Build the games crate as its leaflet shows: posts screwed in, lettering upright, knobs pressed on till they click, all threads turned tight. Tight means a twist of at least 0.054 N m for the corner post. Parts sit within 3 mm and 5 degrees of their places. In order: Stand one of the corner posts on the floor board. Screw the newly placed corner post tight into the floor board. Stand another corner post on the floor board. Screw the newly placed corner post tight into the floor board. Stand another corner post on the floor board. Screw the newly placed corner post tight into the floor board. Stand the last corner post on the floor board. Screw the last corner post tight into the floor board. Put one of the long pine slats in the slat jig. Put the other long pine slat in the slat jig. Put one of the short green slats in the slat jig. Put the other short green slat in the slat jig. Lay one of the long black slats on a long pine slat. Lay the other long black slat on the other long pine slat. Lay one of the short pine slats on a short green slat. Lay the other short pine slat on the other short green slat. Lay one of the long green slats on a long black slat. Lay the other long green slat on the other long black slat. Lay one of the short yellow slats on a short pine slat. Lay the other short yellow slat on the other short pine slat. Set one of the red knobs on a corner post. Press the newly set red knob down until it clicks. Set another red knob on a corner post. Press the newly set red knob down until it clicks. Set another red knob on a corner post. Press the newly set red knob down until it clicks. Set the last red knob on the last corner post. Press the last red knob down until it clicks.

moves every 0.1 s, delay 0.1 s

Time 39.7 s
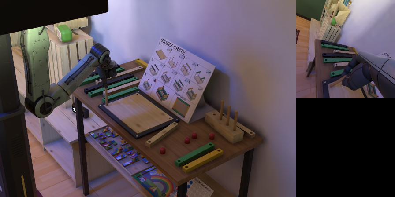C531 R447786750502600503516497599000t515544649i524568651m508554584r486551575e387763665

Rt508509497
Rt503499500i499501500
Rt502496500i499504500
Rt500496500i500504500
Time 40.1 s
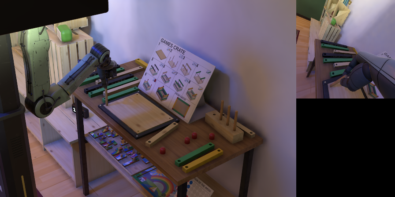C531 R447786750502600503516497599001t520542649i522570651m508554584r486551575e387763665

Rt496498500i504502500
Rt490502500i509499500
Rt488506500i511495500
Rt491507499i508493499
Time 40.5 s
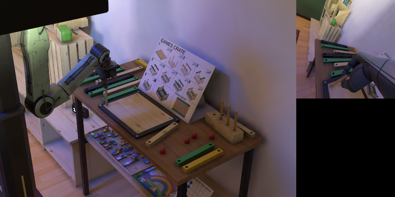C531 R447786750502600502516497599003t513541649i528572651m508554584r486551575e387763665

Rt498507499i503493499
Rt504508499i497492498
Rt508509499i495492498
Rt508505500i496495499
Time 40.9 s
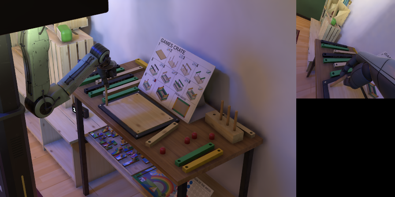C531 R447786750502600502516497599000t509548648i532563650m508554584r486551575e387763665

Rt508504500i497496499
Rt508504499
Rt509505499i497496498
Rt510505498i497496497
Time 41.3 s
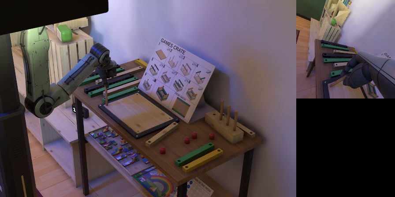C531 R447786750502600503516497599000t511547649i529565651m508554584r486551575e387763665

Ri496495497
Rt510507497i496494497
Ri496493497
Rt508509497
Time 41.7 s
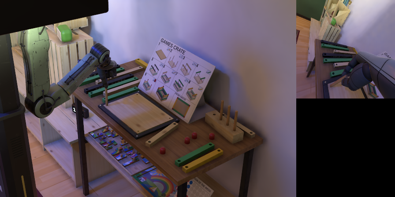C531 R447786750502600502516497599000t516544649i524569650m508554584r486551575e387763665

Rt504500500i499500500
R500501500t502497500i499503500
Rt502496500i500504500
Rt498497500i502503500
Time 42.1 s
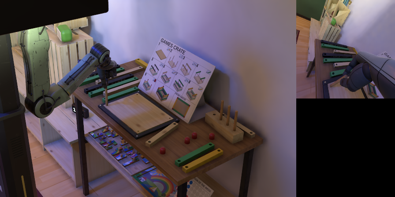C531 R447786750502600503516497599002t520541649i521571650m508554584r486551575e387763665

Rt492500500i507500500
Rt488504500i511496500
Rt489507500i510494500
Rt495507500i505493500
